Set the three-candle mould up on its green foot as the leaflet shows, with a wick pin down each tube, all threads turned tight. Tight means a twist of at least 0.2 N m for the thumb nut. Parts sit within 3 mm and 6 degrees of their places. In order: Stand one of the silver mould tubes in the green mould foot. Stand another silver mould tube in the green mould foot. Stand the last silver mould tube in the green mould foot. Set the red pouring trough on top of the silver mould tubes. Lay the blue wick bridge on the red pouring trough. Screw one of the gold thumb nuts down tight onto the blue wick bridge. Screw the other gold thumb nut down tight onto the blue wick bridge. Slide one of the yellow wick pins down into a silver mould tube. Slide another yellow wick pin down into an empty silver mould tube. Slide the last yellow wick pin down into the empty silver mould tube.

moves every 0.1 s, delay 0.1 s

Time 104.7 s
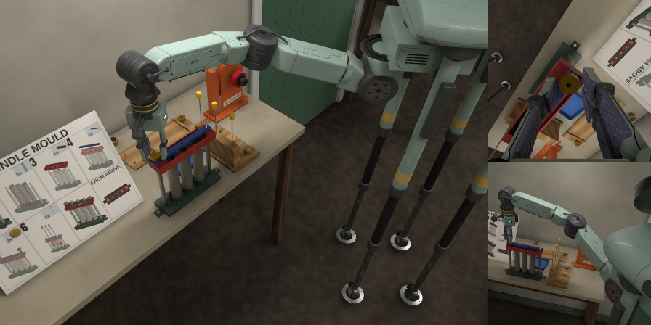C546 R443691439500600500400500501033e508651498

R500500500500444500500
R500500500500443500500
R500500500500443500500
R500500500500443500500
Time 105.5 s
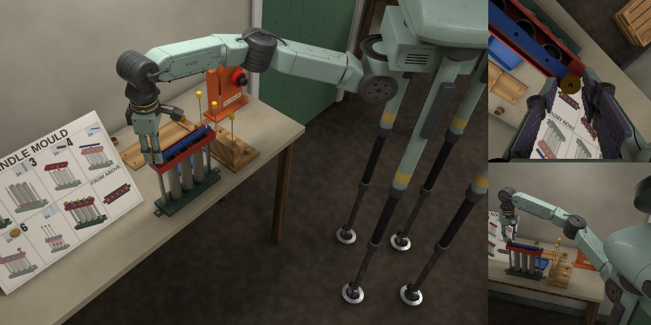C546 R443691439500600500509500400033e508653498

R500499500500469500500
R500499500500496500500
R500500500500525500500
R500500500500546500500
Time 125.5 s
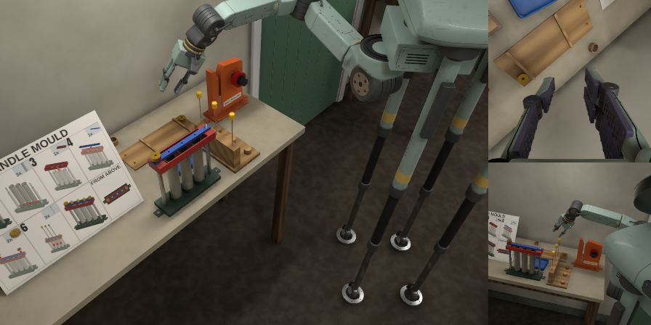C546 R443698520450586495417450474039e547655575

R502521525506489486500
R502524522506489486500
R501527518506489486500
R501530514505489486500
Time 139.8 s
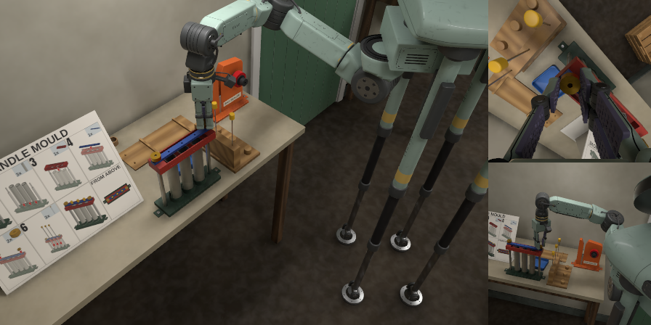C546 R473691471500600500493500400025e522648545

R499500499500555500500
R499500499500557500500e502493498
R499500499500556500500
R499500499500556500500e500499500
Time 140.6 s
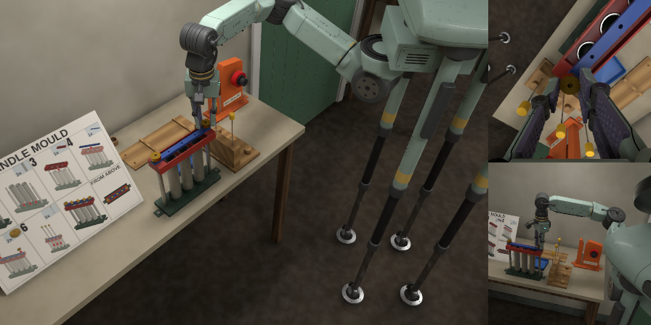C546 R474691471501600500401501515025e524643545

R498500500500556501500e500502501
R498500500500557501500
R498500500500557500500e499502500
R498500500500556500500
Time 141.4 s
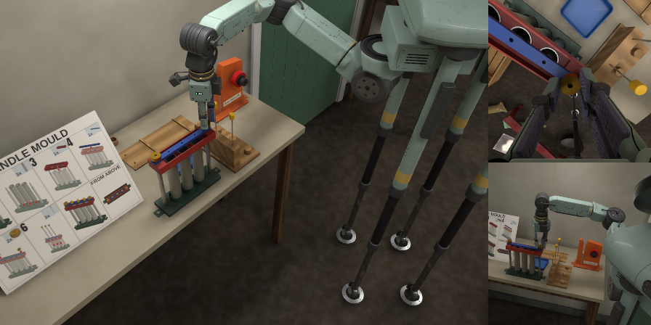C546 R473691471500600500523500597025e524643545

R499500501500556500500e501497499
R499500501500557500500e499502500
R499500501501557500500e500500500
R499500501500555500500
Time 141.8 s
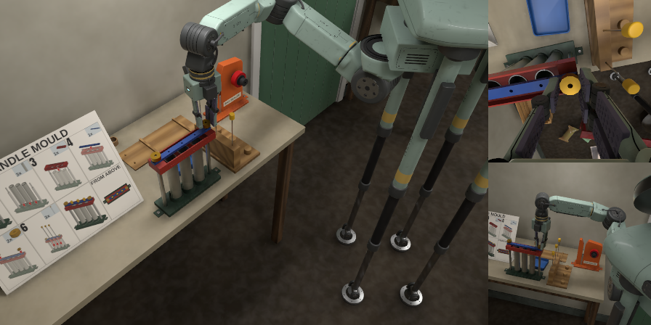C546 R473691471500600499587500549025e524643545

R499500501500556500500e505488498
R499500500500553500500e501498499
R499500500500534500500
R499500500500513500500
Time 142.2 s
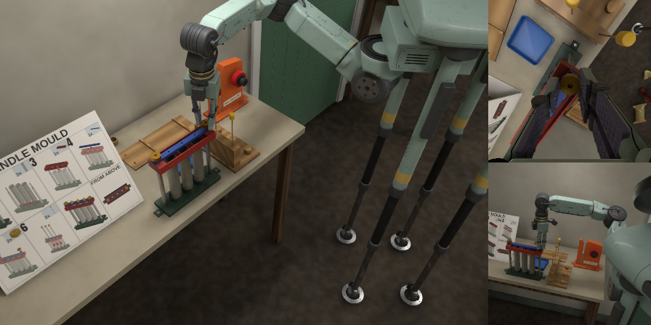C546 R473691471500600500596500472025e525640544

hold
hold
R499500500500497500510
R499500500500491500507
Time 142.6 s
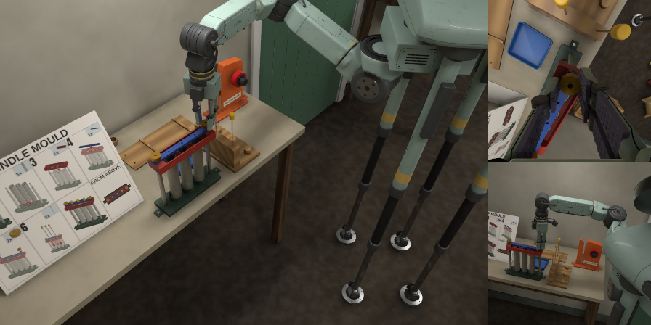C546 R473691471500600500595500470025e525640544

R500500500500472500500
R500500500500454500500e493516502
R500500500500446500500
R500500500500444500500
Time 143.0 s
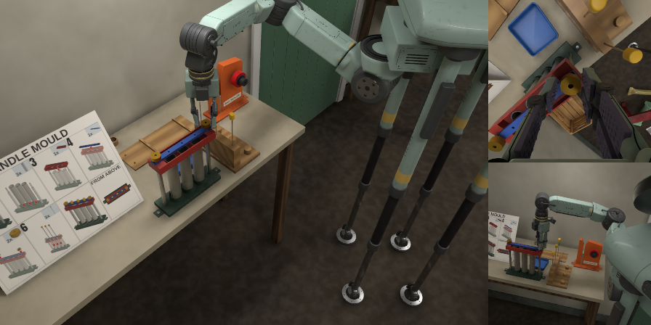C546 R473691471500600500599500517032e523644545

R500500499500443500500
R500500500500445501500
R500501500500445501500
R500500500500443500500e498505500
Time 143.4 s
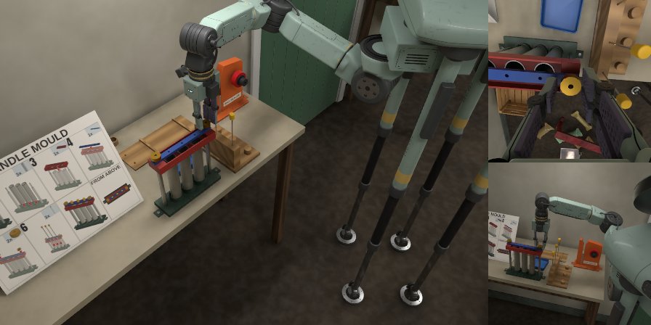C546 R473691471500600499555501584032e521650545

R500500500501443500500
R500500500501445501500
R501501500500445500500e502497501
R500500500500444500500
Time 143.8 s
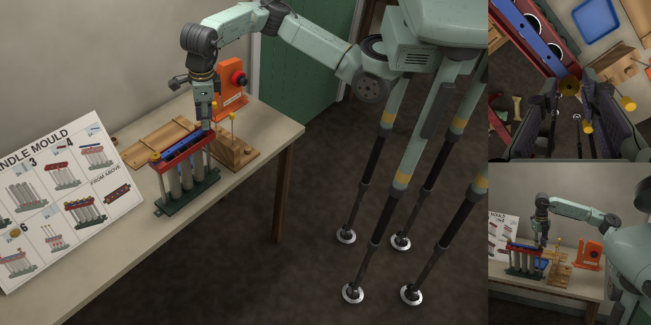C546 R473691471500600500474500597032e520653545

R500499500500445500500e500500500
R500500500500444500500e501496500
R500500500500443500500
R500500500500444500500e499504500
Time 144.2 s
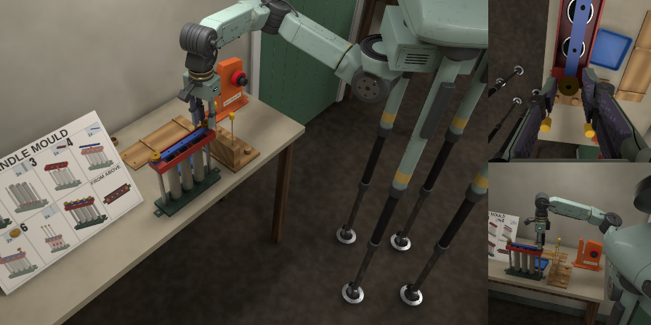C546 R473691471500600500412500547032e520651545

R500501500500443500500e501498500
R500500500500444501500
R500499500500445500500e501498500
R500500500500443500500e501497500
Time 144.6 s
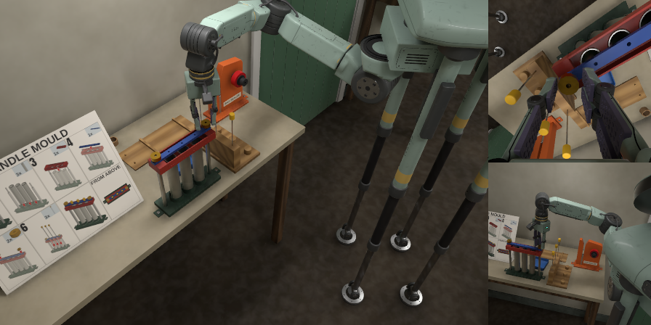C546 R473691471500600500406499466032e520652545

R500500500500444500500
R500500500500443500500e500500500
R500501500500443500500e501498500
R500499500500443501500
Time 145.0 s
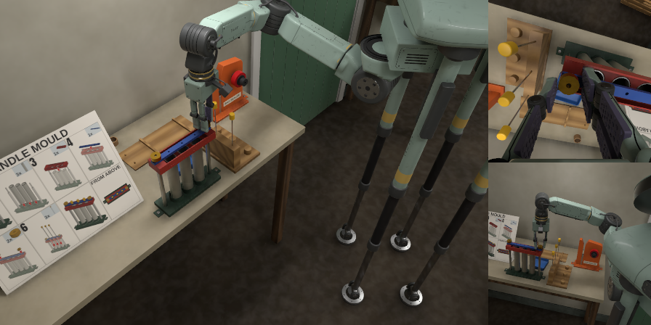C546 R473691471500600500462500408032e520652545

R500500500500445500500e500500500
R500500500500444500500e501497500
R500500500500444501500
R500500500500447501485
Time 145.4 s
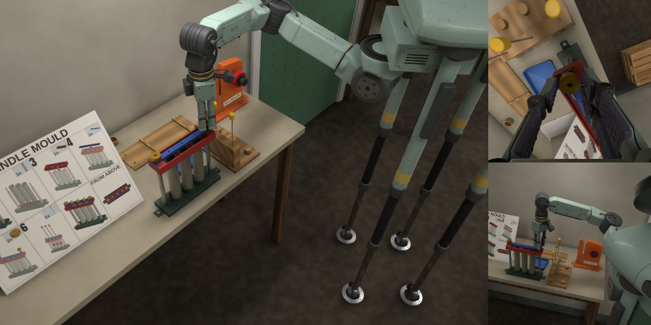C546 R473691471500600500542500409032e520651545

R499500500501470500500
R500500500500497500500
R500500500500525500500
R500500501500546500500
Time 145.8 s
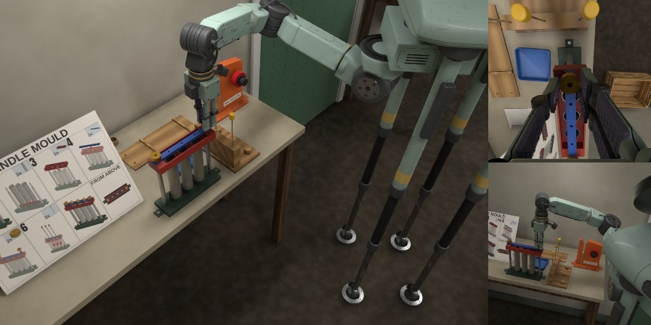C546 R473691471500600499566500425025e519654545

R500500500500554500500
R500500500500556500500
R500500500500556499500
R500500500500556499500e507482499
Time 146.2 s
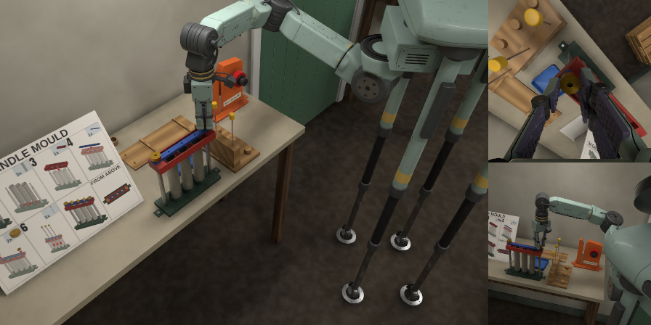C546 R473691471500600500484500401025e522648545

R500500500500557500500
R500500499500557500500
R500500499500556500500e501498499
R499500499500556500500
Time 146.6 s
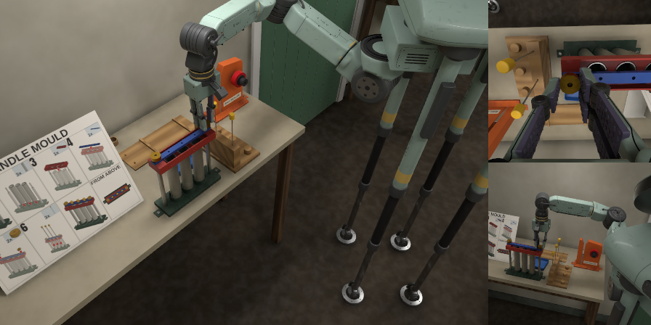C546 R473691471500600500422500437025e524642545

R499500499500556500500e498503500
R499500499500556500500
R499500499500557501500e499502500
R498500499500557501500e499503500
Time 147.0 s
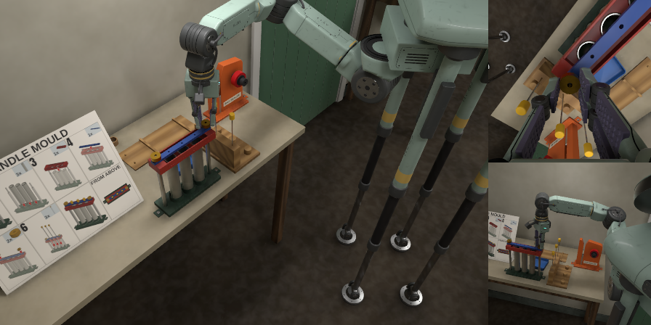C546 R474691471501600500401501514025e524642545

R498500499500557501500e500500500
R498500499499557501500e500501501
R498500499499556501500e500501501
R498500500500555500500e498504500
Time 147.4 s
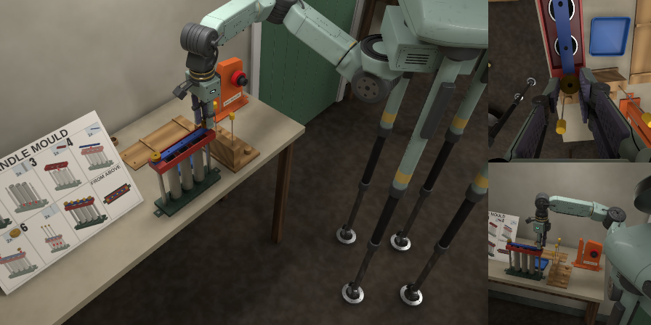C546 R474691471500600500444500583025e524642545

R497500500500556500500
R498500500500557500500e499502500
R498500500500556501500e500501501
R498500500500555501500e500502501
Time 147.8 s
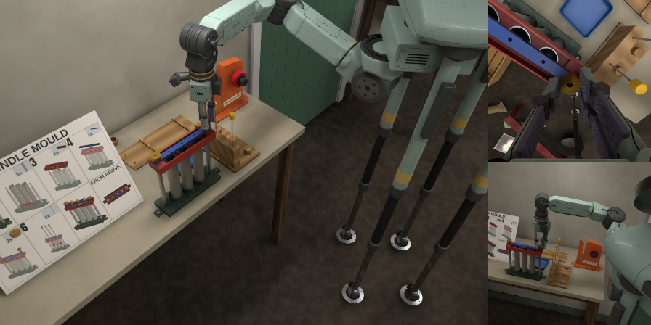C546 R474691471501600500532500595025e524643545

R498500501500556501500e500501500
R498500501500556500500e501498500
R498500501500556500500e499501500
R498500501500557500500
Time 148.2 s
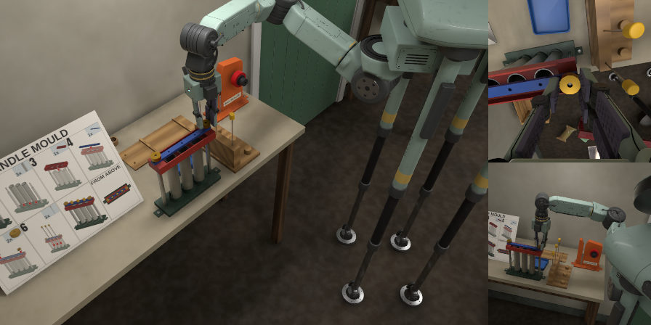C546 R473691471500600499587500550025e524643545

R499500501501556500500e504490498
R499500501501554500500
R499500501500533500500
R499500501500513500500
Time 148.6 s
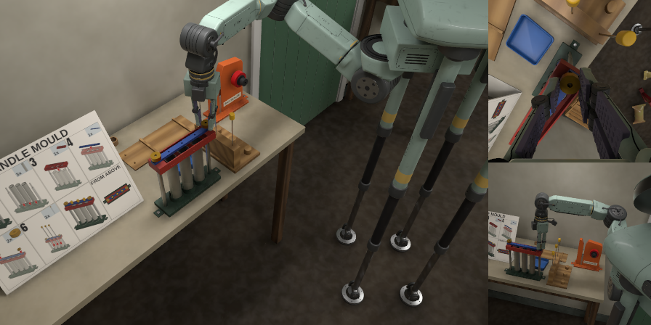C546 R473691471500600500597500475025e525639544

hold
hold
R499500501500497500510
R499500501500491500508
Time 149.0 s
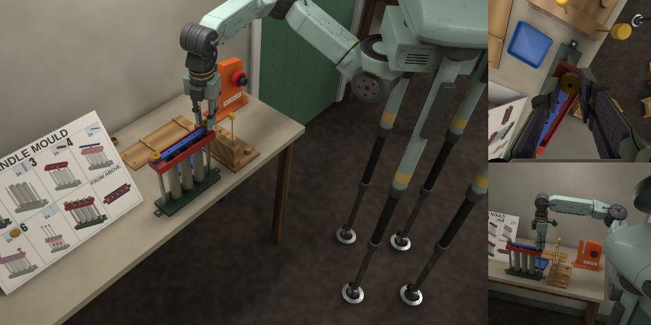C546 R473691471500600500596500471025e526638544

R500500501500473500500
R500500500500455500500
R500500500500446500500
R500500500500444501500
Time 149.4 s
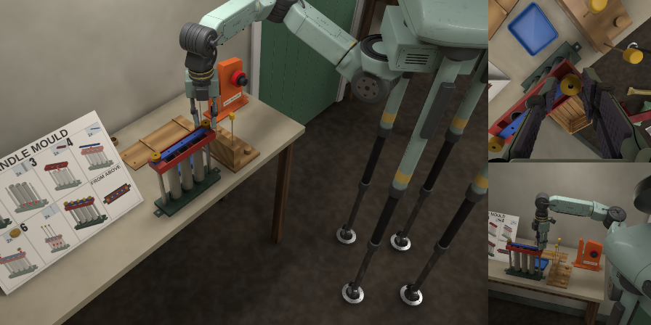C546 R473691471500600499598500518033e524641545

R501500499500445501500
R500500499501443500500e492519500
R500501500501445500500
R500501500500443500500
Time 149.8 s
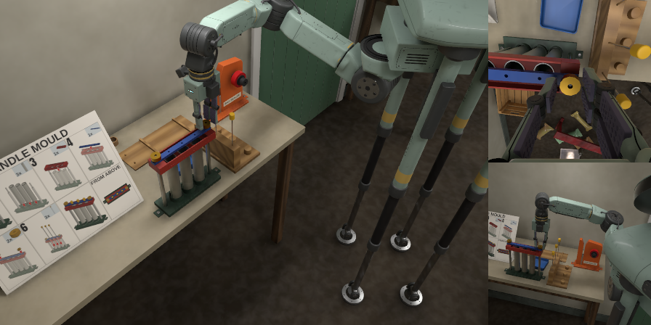C546 R473691471500600500554500584033e522648545

R500500500500444500500e499503500
R500500500500445500500e501498500
R500500500500445501500
R500500500500444500500e500501501
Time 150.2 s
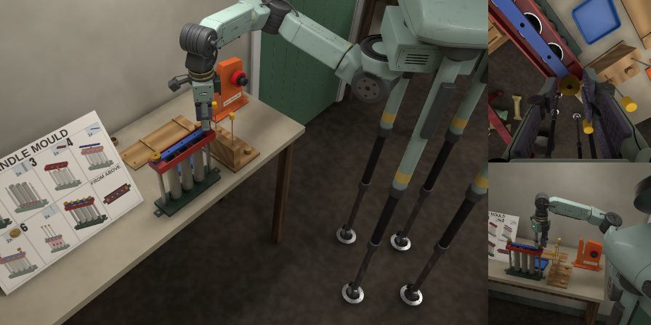C546 R473691471500600500475500597033e520651545

R500500500500444500500e501497500
R500499500500444500500
R500500500500443500500e500501500
R500501500500444500500e501497500
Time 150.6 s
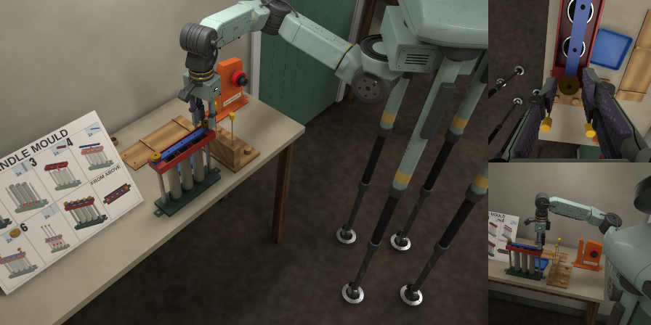C546 R473691471500600500412500547033e520652545

R500500500500444501500
R500500500500444501500e501498501
R500500500500444500500
R500499500500444500500e498504499
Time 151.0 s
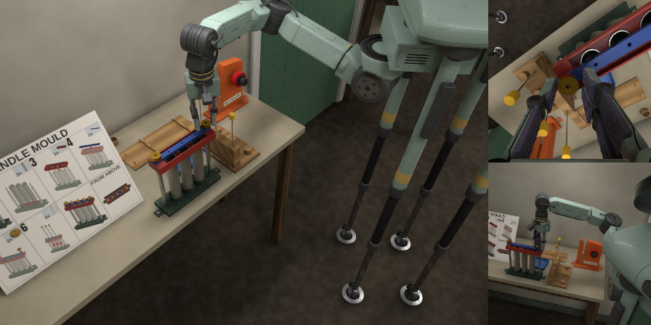C546 R473691471499600500406499467033e520652545

R500501500500444500500e501498500
R500500501500445500500
R500499500500445501500e498504499
R500500500500443500500e501497500
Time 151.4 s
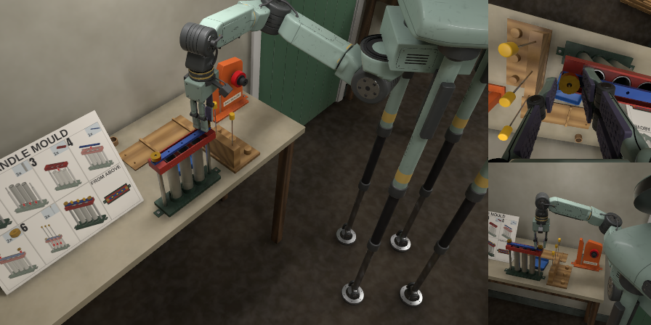C546 R473691471500600499460499408033e520652545

R500500500501445500500
R500500500500444501500
R500501500500443500500
R500500500500448500485
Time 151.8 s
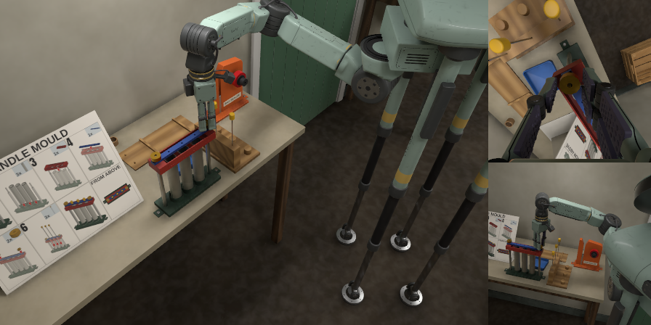C546 R473691471500600499540500408033e520653545

R500500500500470500500
R500500499500495500500
R500500500501525500500e503491500
R499500500500546500500
